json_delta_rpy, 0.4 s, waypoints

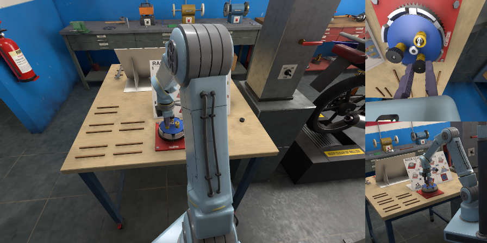R 467 -174 107, 1 -1 -100, -94 33 -1, 24. Head -40 42. Camera 4 131 610, 57 -48 -67, -64 -76 0

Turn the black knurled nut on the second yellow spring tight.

{"arm": {"position": {"x": 7.2, "y": 8.0, "z": -0.1}, "rotation": {"roll": 0.3, "pitch": -0.2, "yaw": -50.0}, "grip": 0.20}, "head": {"pan": 0.2, "tilt": 0.0}}
